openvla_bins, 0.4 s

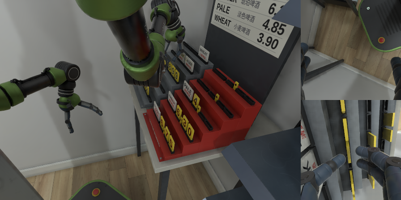R 98 -198 835, -9 80 60, -96 8 -26, 16, tips 0 -17 145, 12 16 147, -12 16 147. L -297 96 800, 43 78 46, -82 55 -15, 126, tips 0 75 145, 12 -74 147, -12 -74 147. Base. Camera 549, 1 -78 -62

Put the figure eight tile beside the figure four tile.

128 128 128 128 128 128 32 128 128 128 128 128 128 128 128 128 128 128 128 128 128 128 255 128 128 128 128 128 128 128 128 128 128 128 128
